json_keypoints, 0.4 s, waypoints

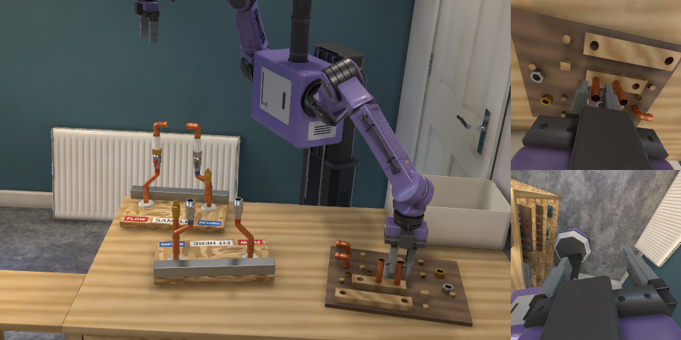R 421 -409 423, 0 0 -100, 0 -100 0, 94. L 178 737 79, 0 0 -100, 80 -60 0, 28. Base. Camera 1100 1671 878, -44 -80 -41, -89 46 4
{"right": {"points": [420.7, -409.2, 542.6, 420.8, -352.2, 422.6, 420.8, -466.2, 422.5]}, "left": {"points": [178.3, 736.6, 198.8, 197.6, 722.5, 78.8, 159.1, 751.3, 78.8]}, "base": [0.0, 0.0, 0.000]}

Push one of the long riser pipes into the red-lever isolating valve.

{"left": {"points": [178.4, 736.7, 198.5, 186.5, 731.1, 78.5, 170.5, 743.1, 78.5]}, "base": [0.0, -0.1, 0.000]}
